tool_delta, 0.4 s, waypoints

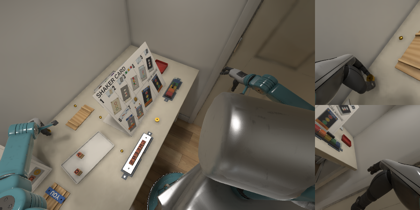R 431 597 561, 5 92 38, -46 -32 83, 96, tips 15 -12 123, 21 106 124, 4 106 125. L -527 697 276, 0 100 0, 75 0 -67, 9, tips 16 -30 124, 15 -64 125, 6 -44 70. Base. Camera 1528, 4 84 54, 100 -4 0

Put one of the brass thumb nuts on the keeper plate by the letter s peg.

R500500500t500500500i500500500m500500500 L518545435517497531491t501491497i502510497m500500497 B500500500
